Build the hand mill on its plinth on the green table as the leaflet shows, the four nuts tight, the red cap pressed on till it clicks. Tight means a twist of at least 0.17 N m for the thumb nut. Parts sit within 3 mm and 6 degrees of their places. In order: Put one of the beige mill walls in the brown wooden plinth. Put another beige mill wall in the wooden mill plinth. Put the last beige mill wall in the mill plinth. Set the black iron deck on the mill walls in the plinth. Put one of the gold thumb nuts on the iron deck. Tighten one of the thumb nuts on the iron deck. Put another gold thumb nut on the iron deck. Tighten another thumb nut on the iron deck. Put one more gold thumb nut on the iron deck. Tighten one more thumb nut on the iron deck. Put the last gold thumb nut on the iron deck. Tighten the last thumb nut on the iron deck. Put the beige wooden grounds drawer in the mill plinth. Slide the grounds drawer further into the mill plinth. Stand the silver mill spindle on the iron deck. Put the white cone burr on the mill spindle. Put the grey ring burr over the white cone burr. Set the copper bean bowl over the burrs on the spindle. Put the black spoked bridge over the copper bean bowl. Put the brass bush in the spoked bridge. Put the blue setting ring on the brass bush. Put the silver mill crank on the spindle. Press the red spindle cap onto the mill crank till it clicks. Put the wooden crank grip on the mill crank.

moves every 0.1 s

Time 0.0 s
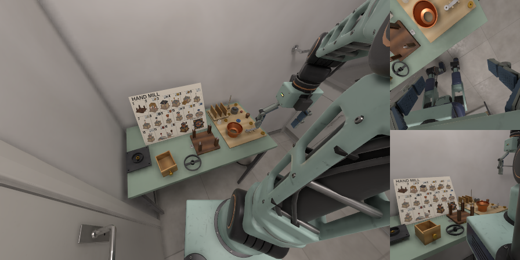C550 R580600333500600501600500499138e536500264

hold
B501498500
B502494500
B504489500
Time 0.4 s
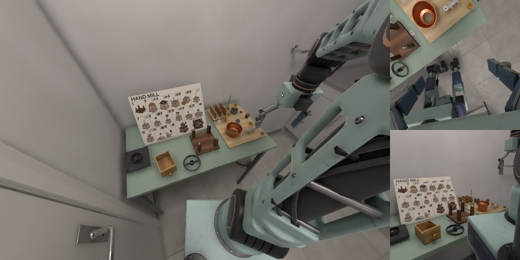C550 R580600333500600501600500499138e536500264

B507483500
B509478501
B511473501
B512469501
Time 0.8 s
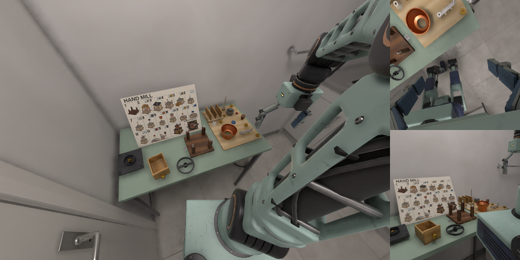C550 R580600333500600501600500499138e534500264

B513467500
B514465500
B515464501
B515464501
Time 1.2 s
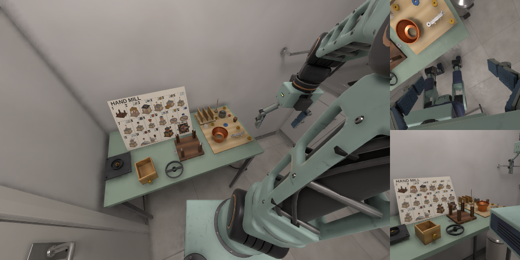C550 R580600333500600501600500499138e534500263

B514465501
B513467501
B512470501
B511474500
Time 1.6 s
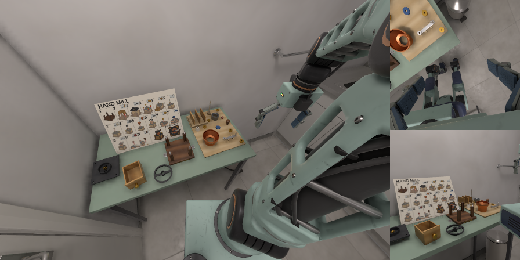C550 R580600333499600501600501499138e534500264

B509478500
B507482500
B505487500
B502493500
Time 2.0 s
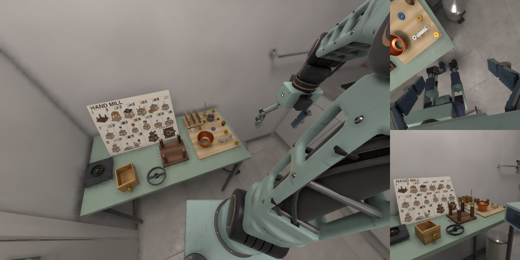C550 R580600333499600501600501499138e535500264

hold
hold
hold
hold
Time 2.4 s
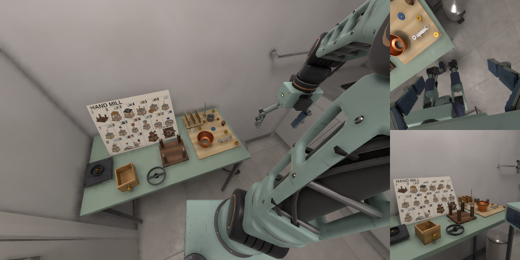C550 R580600333500600501600500499138e536500264

R497493502
R493487505500499500500
R481487514500498500500
R469492522500497500460
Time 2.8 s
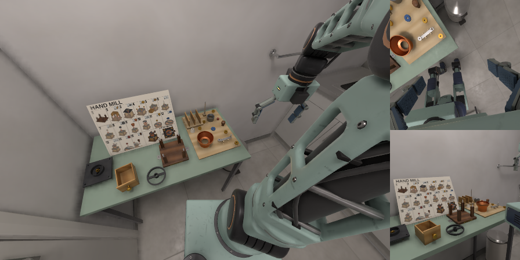C550 R574596338500600501600500500138e535500264

R461500528500496500460
R458507531500495500460
R457511532500495500460
R457514531500496501460
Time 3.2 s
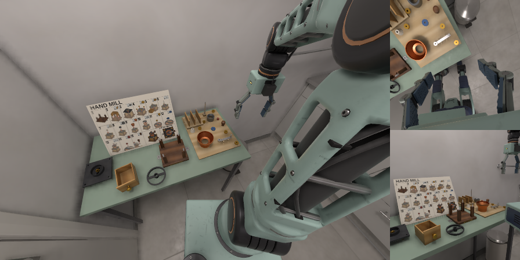C550 R557599351500600500600500507099e535501270

R458516530501496501460
R458517530501496501460
R458518530501495501460
R459519529501495500463
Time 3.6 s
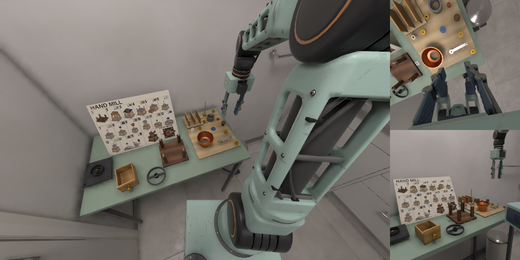C550 R539606364500600500599500514041e533503282

R459520530501496500500
R459520529501496501500
R460522529501496501500
R460523529501496500500
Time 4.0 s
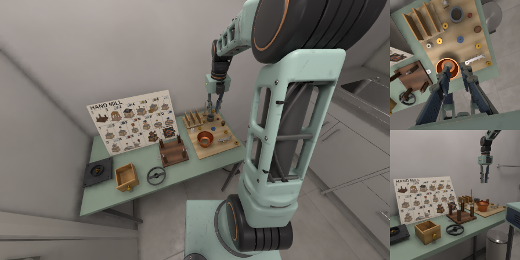C550 R524614375500600500598500519025e529509296

R460524529501496500500
R461524528501496501500
R462525528501496501500
R462526528501496500500
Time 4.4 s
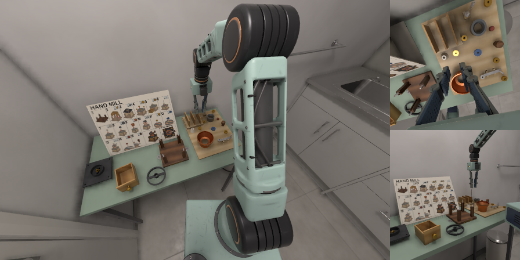C550 R505626390500600500597500526025e523519311

R462527527501496500500
R463529526501496501500
R467530524501496501500
R473529521501497500500
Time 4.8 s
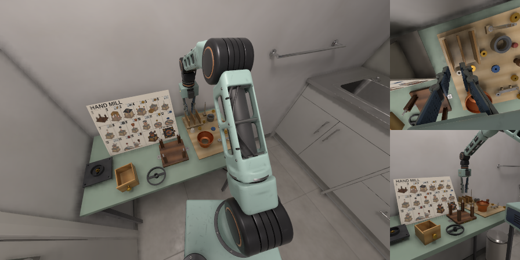C550 R490638401500600500595500531025e515532323

R481525515501498500500
R491518508
R497509503
hold
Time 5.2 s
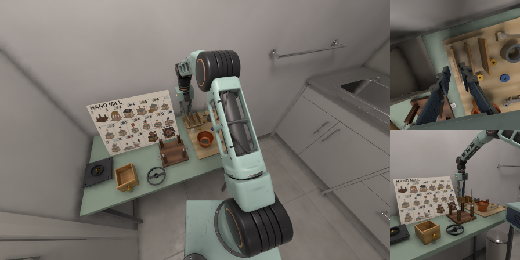C550 R486645404500600500595500532025e511540328

hold
R501500500
hold
R501503500
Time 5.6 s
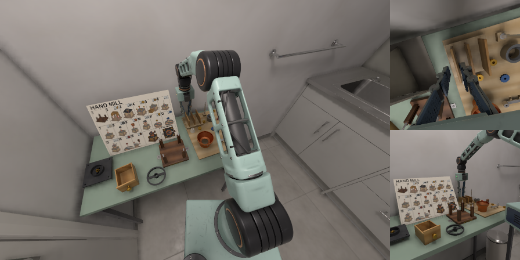C550 R486645404500600501595500532025e511540328

R501507501
R502513501500499500500
R502516501
R502515500
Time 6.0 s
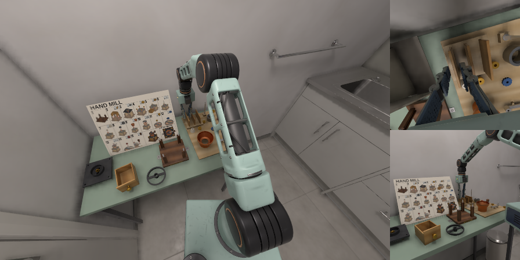C550 R486650404500600501594500533025e511542329

R501513500
R501508500
hold
hold
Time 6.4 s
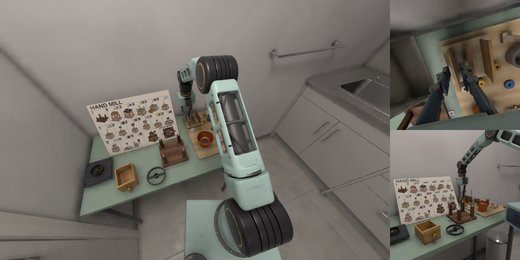C550 R487653404500600501594500533025e511544330

R499499500500500500474
hold
hold
hold
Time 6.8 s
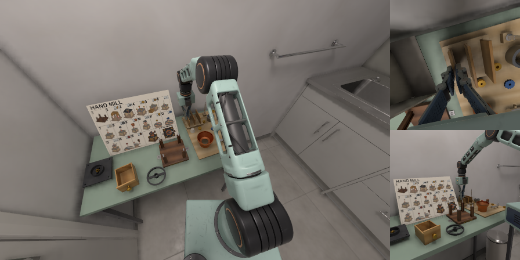C550 R487653404500600501594500533005e511544330

hold
hold
hold
hold
R500492501
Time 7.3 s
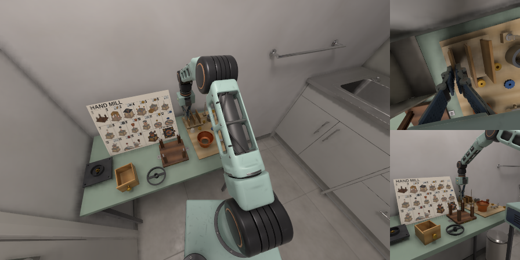C550 R487653404500600500594500533004e511544330

R500482500
R499468496
R498460490
R494456479
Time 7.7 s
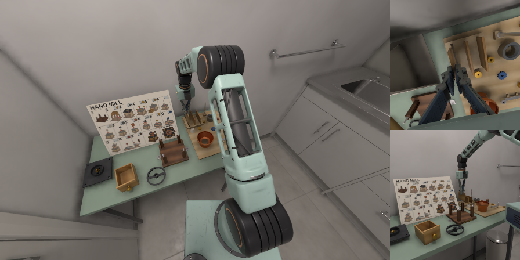C550 R486638401500600501594500533004e512537326

R491460468
R488467461
R485473456
R482479453
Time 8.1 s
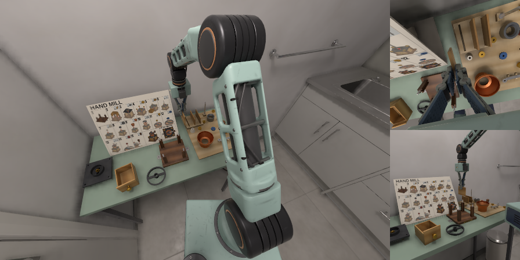C550 R481626387500600501594500533004e512522312

R480483452499501500500
R477488452
R475492453
R472496453
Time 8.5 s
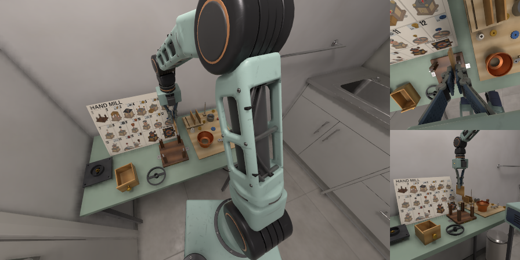C550 R470620364499600501595500532004e511512298

R471499455
R470504456
R471510459499501500500
R476517468
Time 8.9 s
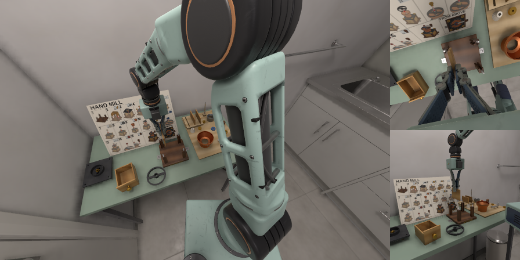C550 R457623346500600501595500531004e508509290

R483521480
R492522491
R498519497
R500511500
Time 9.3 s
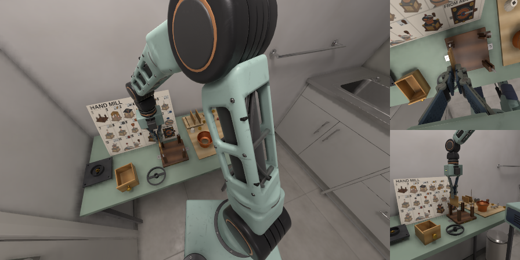C550 R454631342500600500595500531004e505511292

hold
hold
hold
R501501500501500500500
R502504499
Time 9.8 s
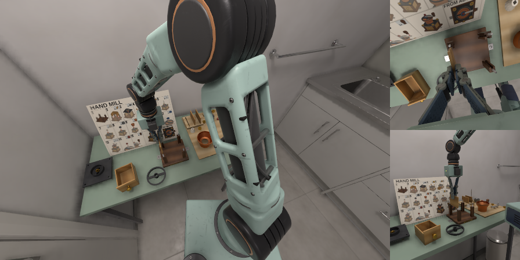C550 R454632342500600500595500531004e504511292

R502507499
R500510500
R500507500
R500502500
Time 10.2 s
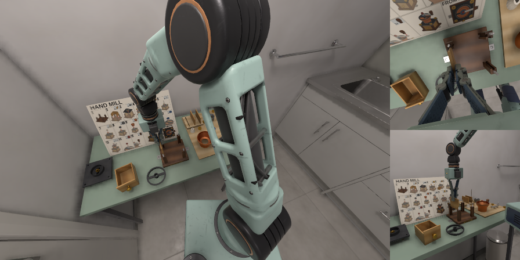C550 R455636342500600501595500531004e504512293

hold
hold
R500507500
R500515500
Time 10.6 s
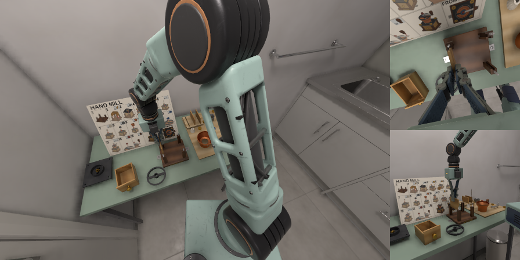C550 R455636342500600501595500531004e503513293

R500521500
R500523500500499500500
R500523500
R500521500500500500500
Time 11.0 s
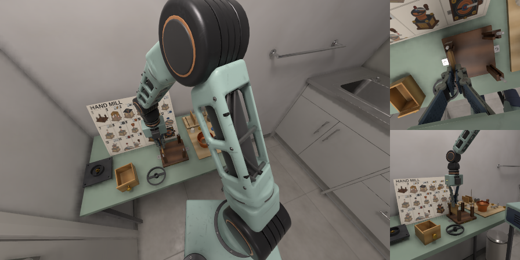C550 R455646342500600501595500532004e500516298

R500516500
R500512500
hold
R500502500
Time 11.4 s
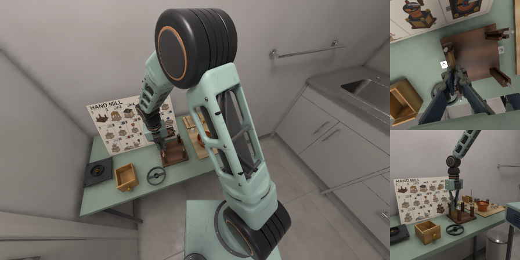C550 R455652342500600501595500532004e498518300

hold
R500500500
R500500500500500500512
hold
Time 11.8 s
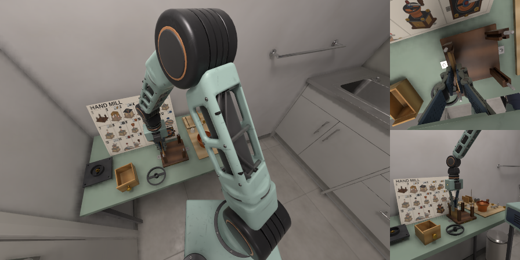C550 R455652342500600501595500532013e498519300

hold
hold
R500498500
R500491500
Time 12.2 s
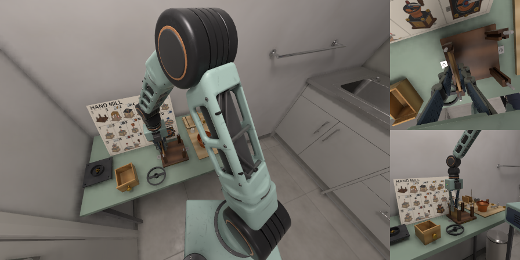C550 R455651342500600501595500532018e498518300

R501481501
R504470507
R510464516
R518467529
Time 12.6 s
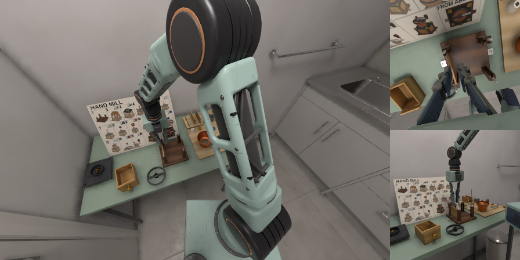C550 R458638347500600501595500532018e503514296

R524475540500500500508
R529484547
R530492548500499499500
R530498548
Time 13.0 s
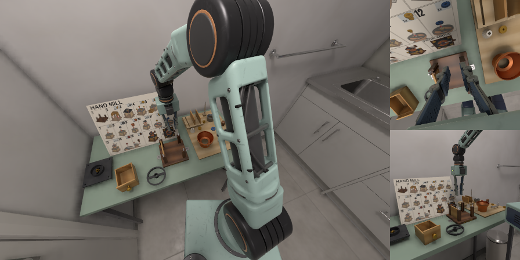C550 R470632366500600501595500533026e509515302

R530501549
R530504548500500500500
R531507549
R530511548
